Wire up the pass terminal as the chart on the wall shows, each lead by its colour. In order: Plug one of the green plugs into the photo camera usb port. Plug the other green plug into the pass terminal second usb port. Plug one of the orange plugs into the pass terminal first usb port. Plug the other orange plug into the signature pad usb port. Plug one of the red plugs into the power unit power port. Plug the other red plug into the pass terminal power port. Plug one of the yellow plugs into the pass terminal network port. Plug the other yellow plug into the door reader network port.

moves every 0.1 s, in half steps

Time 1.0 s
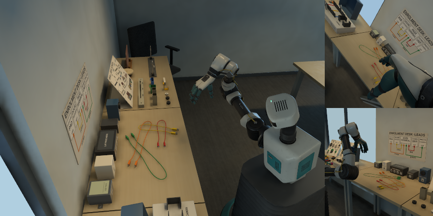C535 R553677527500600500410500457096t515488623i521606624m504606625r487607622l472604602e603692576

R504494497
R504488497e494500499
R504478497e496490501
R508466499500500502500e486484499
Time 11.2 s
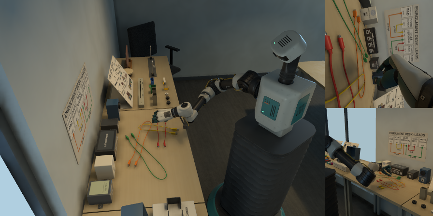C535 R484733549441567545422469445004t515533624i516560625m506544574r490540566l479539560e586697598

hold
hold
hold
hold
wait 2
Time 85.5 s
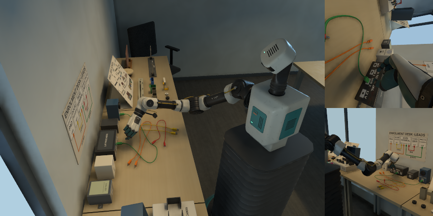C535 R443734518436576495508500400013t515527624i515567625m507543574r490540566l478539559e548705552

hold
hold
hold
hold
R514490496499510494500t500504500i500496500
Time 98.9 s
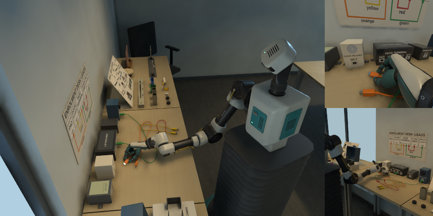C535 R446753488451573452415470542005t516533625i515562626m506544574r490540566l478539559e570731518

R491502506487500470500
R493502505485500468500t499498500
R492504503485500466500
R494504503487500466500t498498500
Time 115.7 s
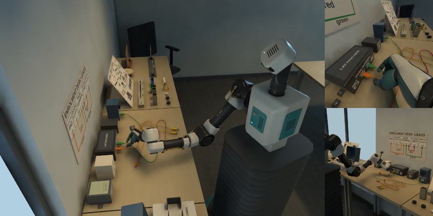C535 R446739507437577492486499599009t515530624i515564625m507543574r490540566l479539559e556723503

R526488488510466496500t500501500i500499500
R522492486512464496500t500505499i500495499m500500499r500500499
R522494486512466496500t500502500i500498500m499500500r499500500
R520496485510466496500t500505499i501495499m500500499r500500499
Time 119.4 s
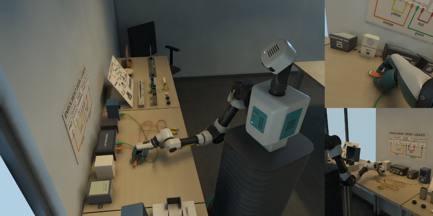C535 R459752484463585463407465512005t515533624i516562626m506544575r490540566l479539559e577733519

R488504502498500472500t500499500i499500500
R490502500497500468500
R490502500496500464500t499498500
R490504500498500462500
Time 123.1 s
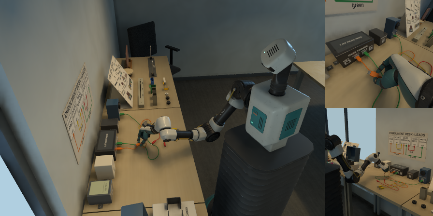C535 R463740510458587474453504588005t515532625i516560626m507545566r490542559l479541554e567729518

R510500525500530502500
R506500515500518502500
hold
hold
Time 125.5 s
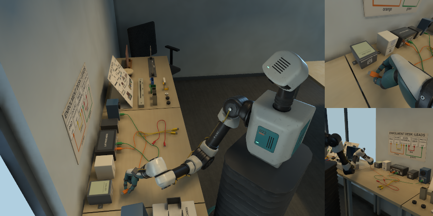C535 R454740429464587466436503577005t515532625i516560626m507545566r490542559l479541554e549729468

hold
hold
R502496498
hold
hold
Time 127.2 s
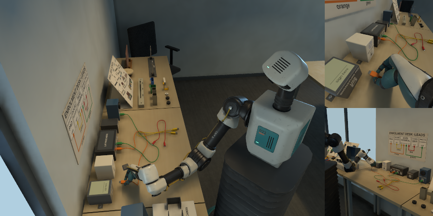C535 R449744444447584492491504599005t516532624i516560625m507545566r490542559l479541554e543726462

hold
hold
hold
hold
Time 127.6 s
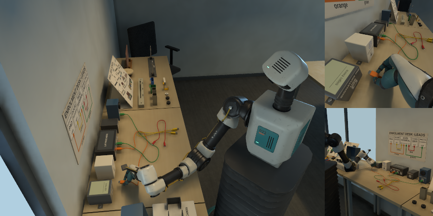C535 R449745444446584493492504600005t516532624i516560625m507545566r490542559l479541554e543725462

hold
hold
R497500485501496494500t500507498i501493498
R491504472502492488500m500500499r499500499l500500499
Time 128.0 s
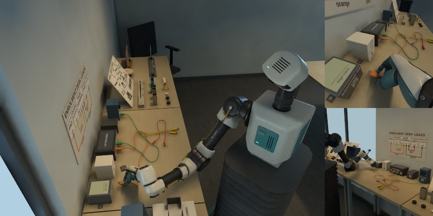C535 R448745442449586492490503599005t516532624i516560625m507545566r490542559l479541554e542725461

R487504463503490486500t499508498
R485506460500492488500i501492498r500500498
R488504467m500500499l500500499
R490502476500498498500
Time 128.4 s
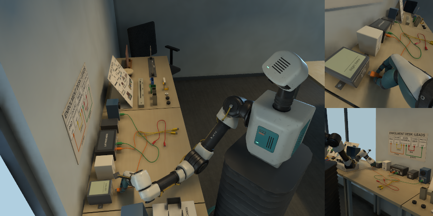C535 R445748435456589491486504599005t514532624i515560626m507545565r490542558l478541553e539720453

R491498484
R492498488
R493498495
R494498499
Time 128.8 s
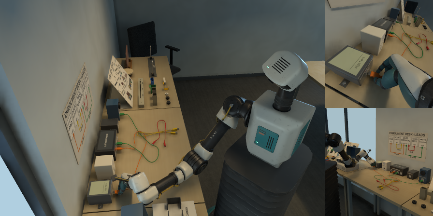C535 R443748433456589491486503599005t514532624i516560626m507545565r490542558l478541552e537718451

R494496499
R496496499
R498494500t502507498
R498494500
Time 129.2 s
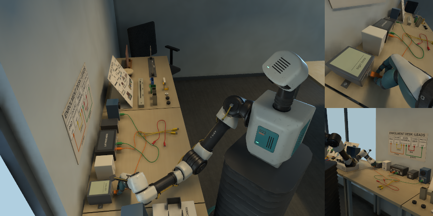C535 R441748433456589490486503599005t513533624i515560626m507545565r490542558l478541552e536718450

R496496497t503508498m500500499
Rt504510498i502490497r499501499l500501499
Rt505511497i502488496m500500498
Rt505512497i502486496
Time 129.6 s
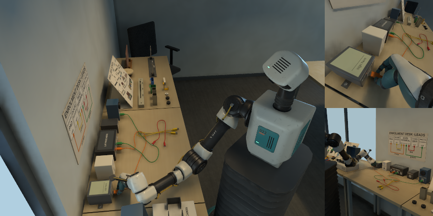C535 R441748433456589491486503599004t513533624i516560626m507545564r490543557l478542552e536717450

Rt505514496i502485495r500501499
Rt505515495i503483494
hold
hold
R504496501i503484494
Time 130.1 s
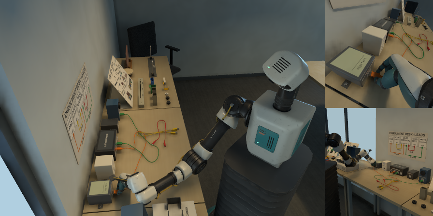C535 R441748433456589491486503599004t513534624i516560626m507545563r490543556l478542551e536717450

R510496502
R516498503
R518496503t504510498i501490497l500500499
Rt503506498i500494498
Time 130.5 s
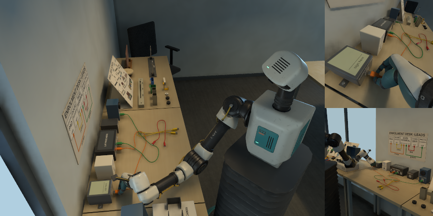C535 R444748433456589490485504599005t516533624i516560626m507545563r490543556l478542551e538719451

Rm500500501r500499501l501499500
Rt501507498l501499501
R502496500i501493498
hold
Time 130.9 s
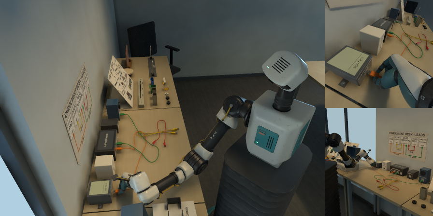C535 R444748433456589490486504599005t516533624i515560626m507545564r490542557l478541552e538719451

hold
R498496498500502498500i501492498m500500501l500500501
R497496495501504496500i501491498
R494496497t500508498
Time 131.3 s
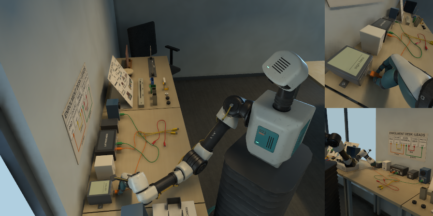C535 R443748433457590491487503599005t516532624i515560626m507545565r490542557l478541552e537718450

Rm500500499l501500500
R498496500
R498496500
R496496499
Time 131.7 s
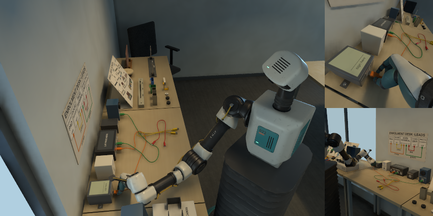C535 R442748433457590491487503599005t515532624i515560626m507545564r490542557l479541552e536717449

R496496499
R496496499
R496496497t503509497i502489496r500501499l500501499
Rt503511497i502488496
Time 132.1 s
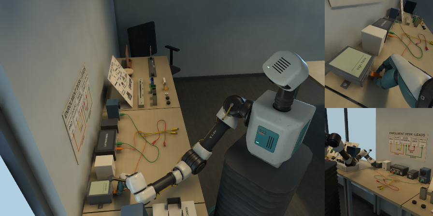C535 R441748433458590492488503599004t514533624i515560626m507545564r490543557l478542552e535716449

Rt503513497i502486495
Rt504514496i503484494m500500499
Rt504515495i503483493
Rt504516495i503482493r500500499
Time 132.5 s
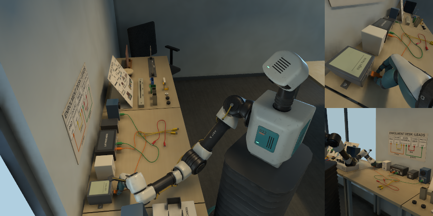C535 R441748433458590492488503599004t514534624i516560626m507545563r490543556l478542551e535716449

hold
hold
R502496500
R508494502
R508496502
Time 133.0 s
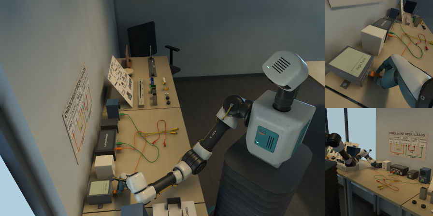C535 R442748433457590491487504599004t514533624i516560626m507545563r490543556l478542551e535717449

R506496501t503514496i502485495
Rt503509498i502490497
R500496502t502507498i501492498
R498496500
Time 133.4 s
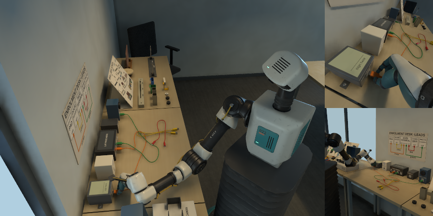C535 R442748433457590491487503599005t515533624i516560626m507545563r490543556l478542551e535717450

R496496499
R496496497m499500501r500500501
R496496497t503509498i502489497
Rt503511497i502488496
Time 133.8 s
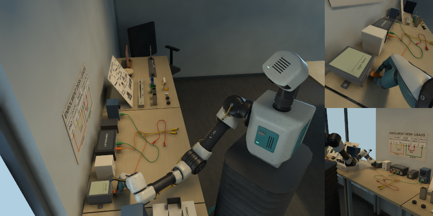C535 R441748433457590492487503599004t514533624i516560626m506545563r490543557l478542551e535716449

Rt504512496i503486495m500500499r500500499
Rt504514495i503484494
Rt504516495i503483494
hold
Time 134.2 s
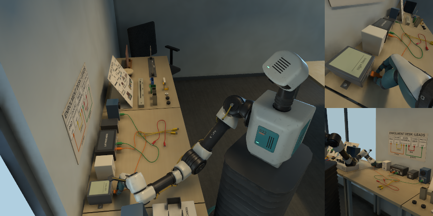C535 R441748433457590492488503599004t514533624i516560626m506545562r490543556l478542551e535716449

Rt504516495i502482493
hold
hold
R499496496500506502500t504518494i503481493
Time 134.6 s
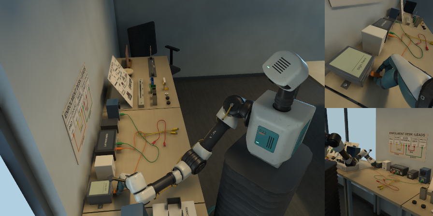C535 R441748433457590492488503599004t514533624i516559626m506545562r490543556l478542551e535716449

R497496493500512502500t505519493i504480492
R498496491
R495496493
R493496495
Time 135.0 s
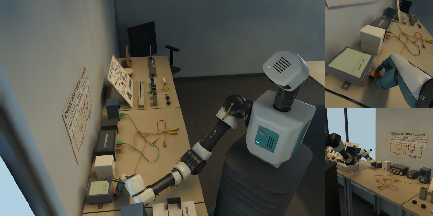C535 R441748432457590494493503600003t514535623i518561626m506545562r490543556l478542551e534714447

R491494496
R491496494
R491496494
Rt505516494
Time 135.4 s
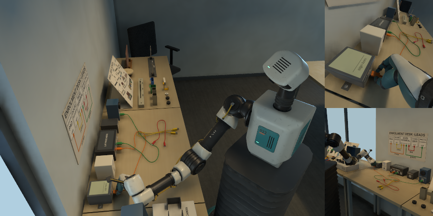C535 R440748432457590495493503600003t514535623i518561626m506545562r490543556l478542551e533714446

hold
hold
R491496492t506516495
R492494490
R492494488
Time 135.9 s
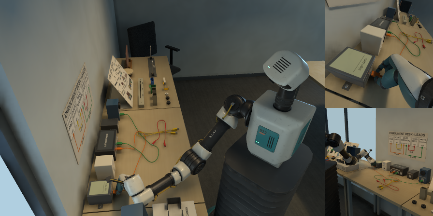C535 R440748432457590495493503600003t514535623i518561626m506545562r490543556l478542551e533713446

R490496490
hold
R487496491t507516494
hold
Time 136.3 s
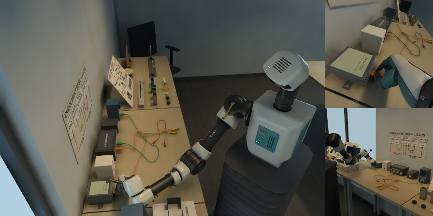C535 R440748431457590495494503600003t514535623i518561626m506545562r490543556l478542551e533713445

R487494491
R487496491
Rt503517494i502477491
hold
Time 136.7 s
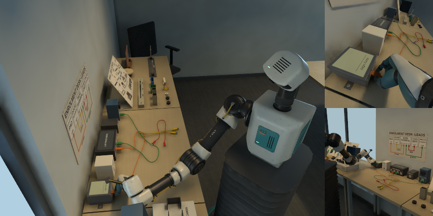C535 R439748431457590495493503600003t514536623i518562626m506545562r490543556l478542551e532712445

R493496495
hold
hold
R493496495
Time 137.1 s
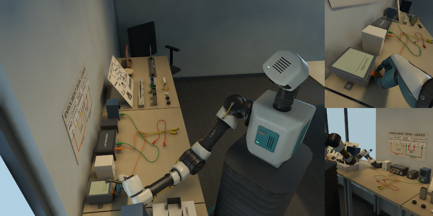C535 R439748431457590495493503600002t513536623i518562626m506545562r490543556l478542551e532712445

R494496497
R498496500
R503496505
R505496505
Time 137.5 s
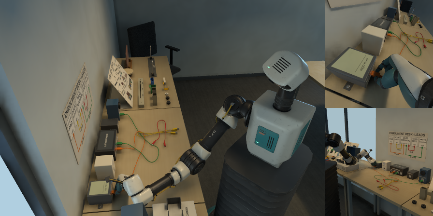C535 R439748432457590494493503600003t514535623i519561626m506545562r490543556l478542551e533713446

R506496503500500500500
R502496500
R498496500
Rt503516495i500481493
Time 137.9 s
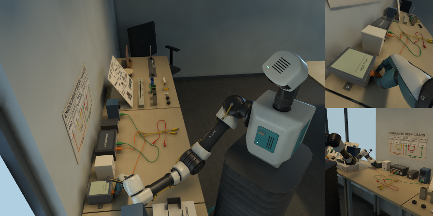C535 R439748432457590494493503600003t514534624i519560626m506545562r490543556l478542551e533713446

Rt503518494i500479492
hold
Rt504519493
Rt505513496i503486495
Rt504511497i502489496
Rt501504499i501496499
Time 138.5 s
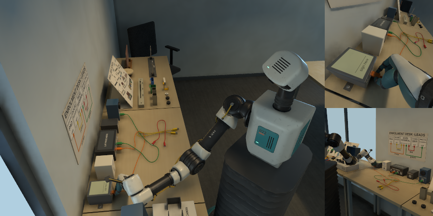C535 R439748432457590494493503600004t513533624i516560626m506545562r490543556l478542551e533713446

R502496502t499499500i499501500
Rt500497500i499503500
R504494501t500495500i499505500
R504488501t501494500i499507499m500499505r500498504l501498502
